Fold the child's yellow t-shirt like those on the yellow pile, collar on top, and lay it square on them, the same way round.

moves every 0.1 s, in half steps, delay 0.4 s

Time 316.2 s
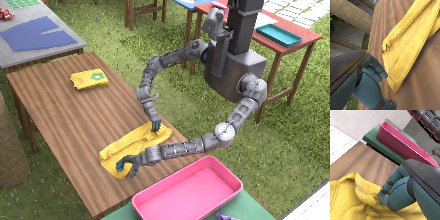C539 R507818595509599487552484416000t516542623i522552626m503548626r487547622e499778709 L472820513472593478580510440050t515486624i521420626m504421625r487421622e588762529

R500500500
hold
hold
R500500500
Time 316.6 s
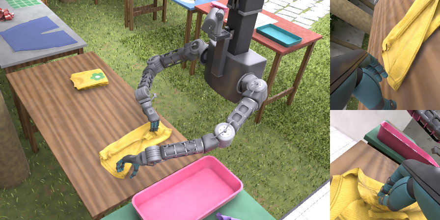C539 R505820597510598485552483416000t516542623i522552626m503548626r487547622e500778711 L472820512472593478580510440050t515486624i521420626m504421625r487421622e588762529

Re497494501 L499500502503498499500t500495500i500505500m500505500r500505500
L498502506504496498500
L495502511509490497500t500495500i500506500m500505500r500505500
L491504516515484496500t500496500i500506500m500505500r500505500
L489506519519478494500t500496500
L489510519522476493500t500496499i500504499m500501500
L490512515523474491500t501487497i500508498m500504499
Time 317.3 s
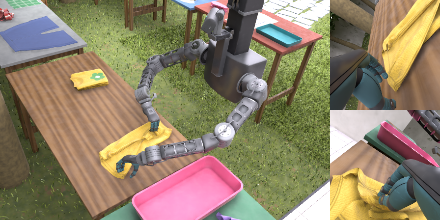C539 R505820597509598485552483416000t516542623i522552626m503548626r487547622e500777711 L472820513473594479580510442044t515483624i521424626m504424625r487424622e587761530

L493516510523474491500t500499500i500499500m500501500
L494516508519480494500
L497518505i500496501
L498520503
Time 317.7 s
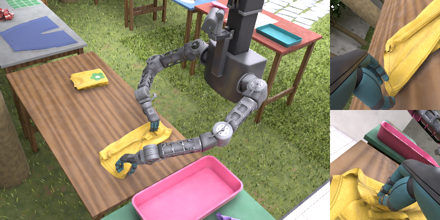C539 R505820597509598485552483416000t516542623i522552626m503548626r487547622e500777711 L470821516478597486587513452035t515479624i521429626m504429625r487429622e585762532

L499522502
L498520499
L498514499
L500510500
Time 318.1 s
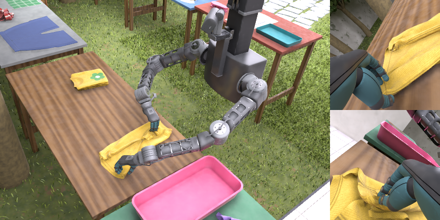C539 R505820597509598485552483416000t516542623i522552626m503548626r487547622e500777711 L469825519485599498594514469031t515476624i521429626m504430625r487429622e582762535

hold
L502510501t499499500
hold
Lt498499500
